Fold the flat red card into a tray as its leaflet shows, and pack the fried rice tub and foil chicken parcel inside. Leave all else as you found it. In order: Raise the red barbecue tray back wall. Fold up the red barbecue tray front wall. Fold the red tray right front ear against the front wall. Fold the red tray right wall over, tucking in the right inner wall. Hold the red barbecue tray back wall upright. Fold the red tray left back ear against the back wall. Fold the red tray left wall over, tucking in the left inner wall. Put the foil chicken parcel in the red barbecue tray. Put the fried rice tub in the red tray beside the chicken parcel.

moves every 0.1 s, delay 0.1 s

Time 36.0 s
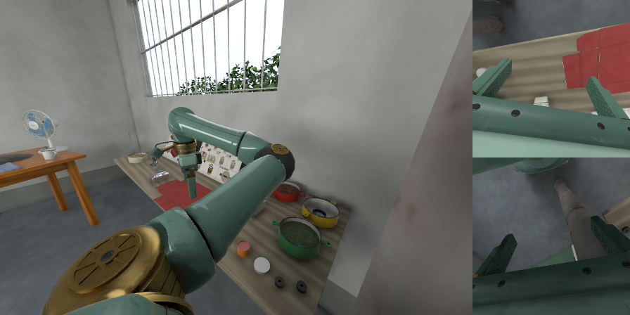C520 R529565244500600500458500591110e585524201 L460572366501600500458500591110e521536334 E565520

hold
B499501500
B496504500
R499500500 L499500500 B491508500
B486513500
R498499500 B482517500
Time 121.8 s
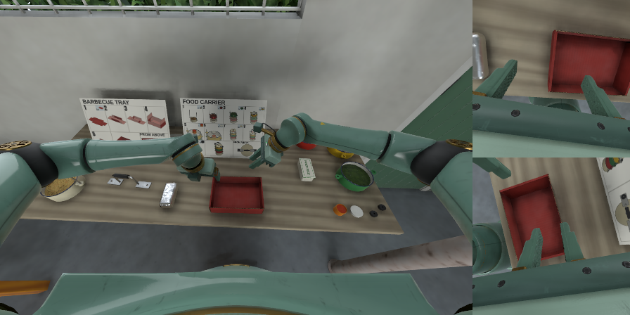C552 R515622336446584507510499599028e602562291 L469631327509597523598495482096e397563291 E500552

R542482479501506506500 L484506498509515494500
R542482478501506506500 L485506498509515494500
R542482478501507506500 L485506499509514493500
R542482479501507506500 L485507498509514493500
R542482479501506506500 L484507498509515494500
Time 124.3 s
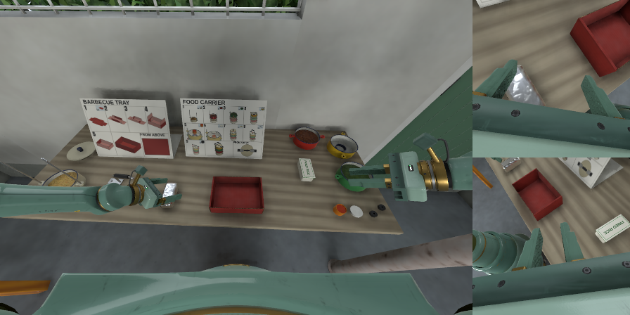C552 R578596305431564534544499590028e637533223 L436645323551569551574495433096e371551267 E500552

L491504495496483503500e503499505
L491504495496482504500e502501503
L491504495495482503500e501505500
L491503495495483503500e500506498
L490503495496482503500e500508498
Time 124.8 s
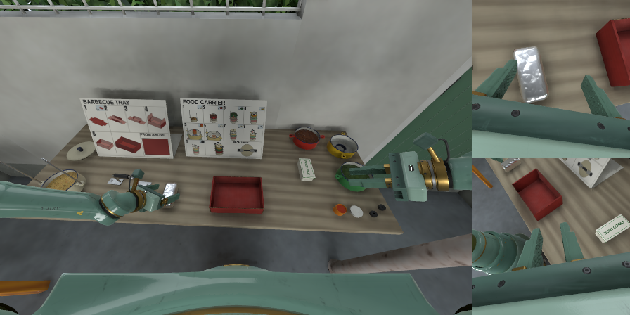C552 R578596305431564534544499590028e637533223 L430647321529576559592496461096e372550269 E500552

L490503495496482503500e501510498
L491504495496482503500e501511498
L492503495497484502500e501510498
L493502496497488502500e501510497
L495501498498492502500e500507497
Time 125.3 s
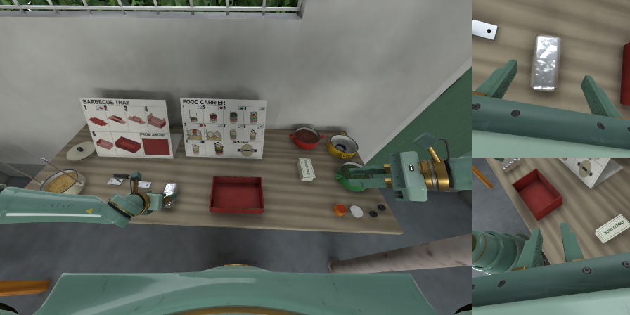C552 R578596305431564534544499590028e637533223 L425649318505581558600499493096e372555268 E500552

hold
hold
hold
L501506504500500500486
L501512508
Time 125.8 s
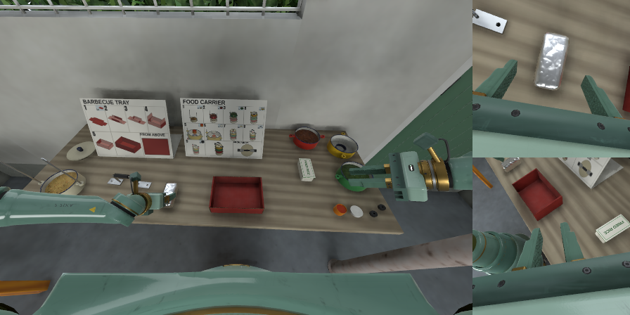C552 R578596305431564534544499590028e637533223 L424650318500582557600500500095e372557267 E500552

L502518511
L502522512
L501524513
L500523512500500500486
L500518509
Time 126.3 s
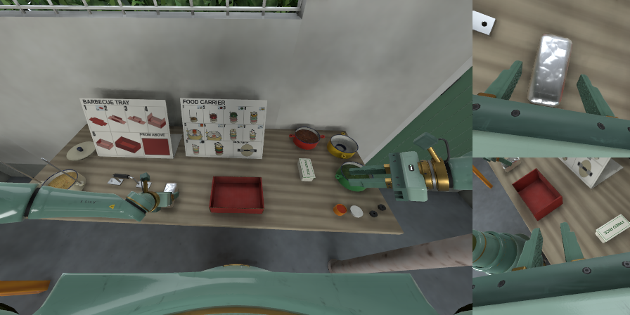C552 R578596305431564534544499590028e637533223 L425661324500582557600500500069e378563273 E500552

L500511505
L500505501
L500501500
hold
hold
L500499500500500500497
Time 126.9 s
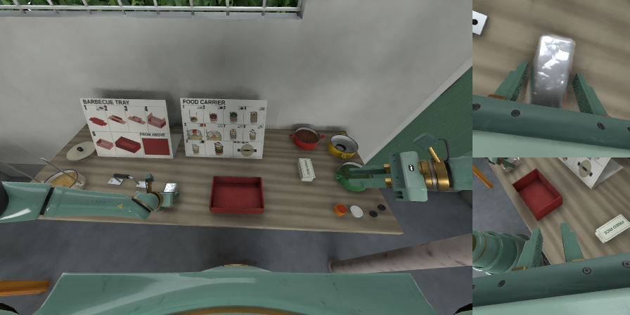C552 R578596305431564534544499590028e637533223 L425666326500582557600500500068e381566275 E500552

L500499500500500500496
hold
L500500500500500500497
hold
L500500499500500500497
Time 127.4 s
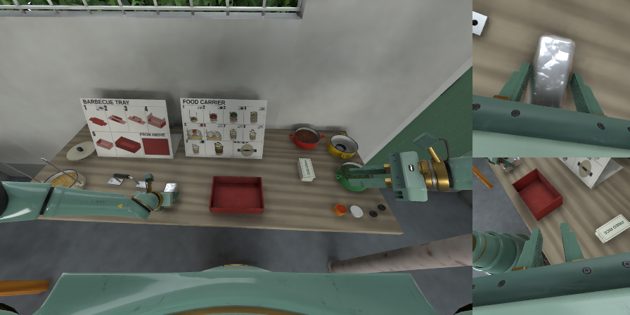C552 R578596305431564534544499590028e637533223 L425666327500582557600500500061e381566275 E500552

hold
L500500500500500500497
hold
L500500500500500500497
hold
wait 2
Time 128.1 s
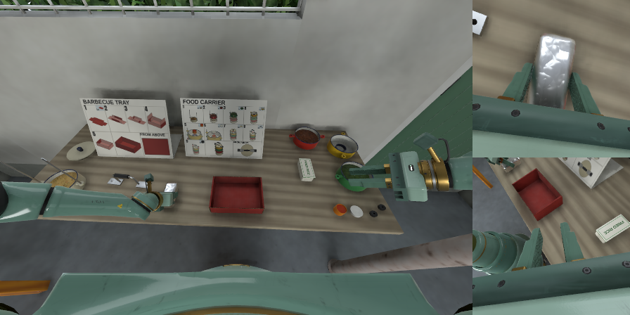C552 R578596305431564534544499590028e637533223 L425666326500582557600500500054e381566275 E500552

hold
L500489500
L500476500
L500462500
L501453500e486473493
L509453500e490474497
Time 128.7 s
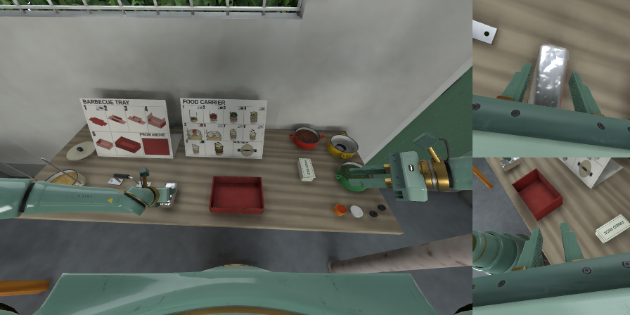C552 R578596305431564534544499590028e637533223 L425654326500582557600500500056e377561273 E500552

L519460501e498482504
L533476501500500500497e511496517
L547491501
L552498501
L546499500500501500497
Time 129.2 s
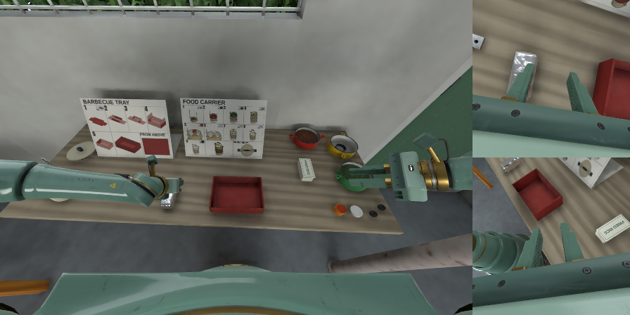C552 R578596305431564534544499590028e637533223 L442639326500582557600500500049e380555279 E500552

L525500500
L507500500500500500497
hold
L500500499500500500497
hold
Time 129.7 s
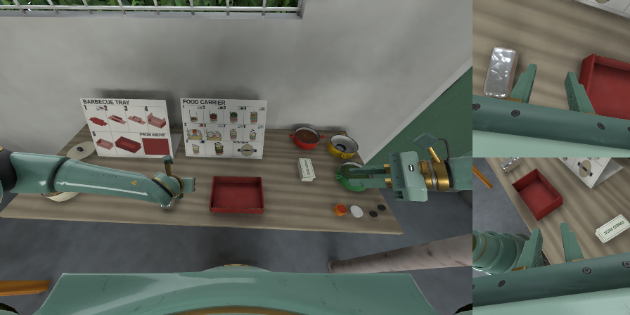C552 R578596305431564534544499590028e637533223 L451639327500582557600500499040e388558286 E500552

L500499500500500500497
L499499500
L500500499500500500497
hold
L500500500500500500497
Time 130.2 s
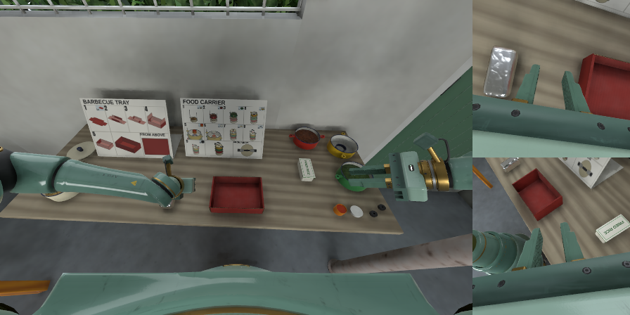C552 R578596305431564534544499590028e637533223 L451639326500582557600500499034e388559286 E500552

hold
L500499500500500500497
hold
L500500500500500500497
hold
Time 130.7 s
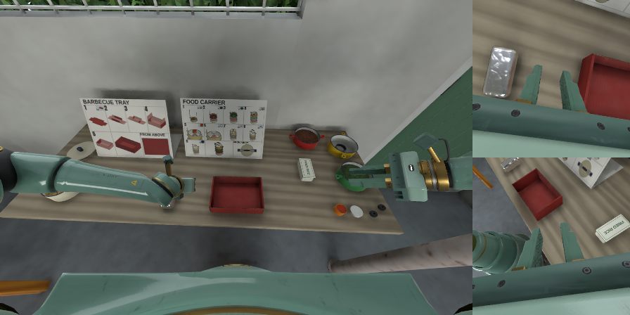C552 R578596305431564534544499590028e637533223 L451639326500582557600500499025e388559286 E500552

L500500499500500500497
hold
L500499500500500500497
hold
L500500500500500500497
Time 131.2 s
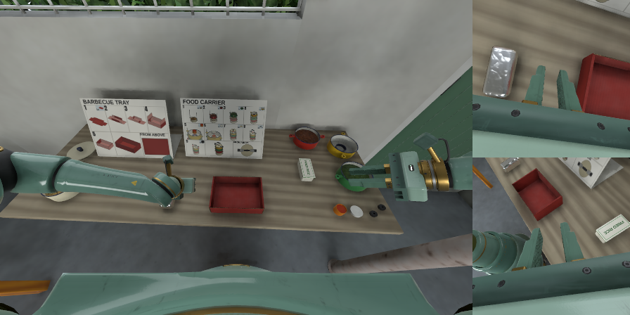C552 R578596305431564534544499590028e637533223 L451639327500582557600500499019e388559286 E500552

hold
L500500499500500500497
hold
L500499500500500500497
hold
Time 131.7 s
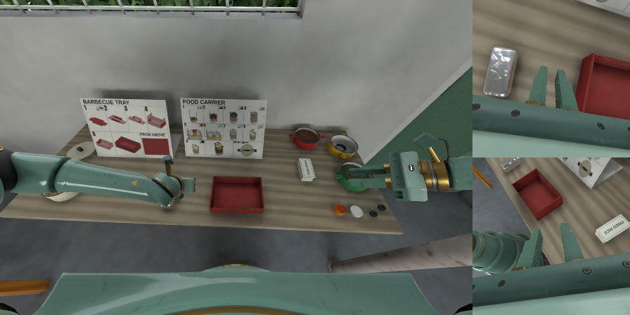C552 R578596305431564534544499590028e637533223 L451639326500582557600500499010e388559286 E500552

L499500500500500500497
hold
L498500499500500500540
L492503496500499500540
L483507492500499500540
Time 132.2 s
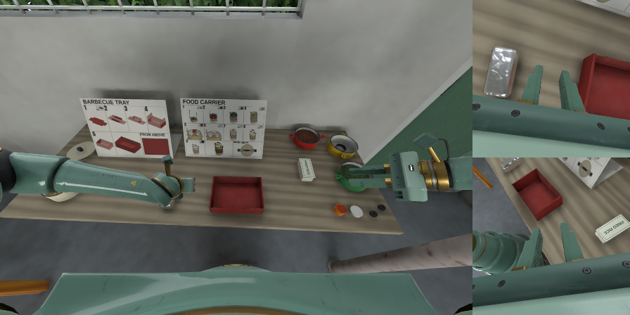C552 R578596305431564534544499590028e637533223 L450640326500582557600500499041e388559286 E500552

L474511489501498500540
L468513487501498500530
L466514486500498500500
L467514487500497500500
L472512488
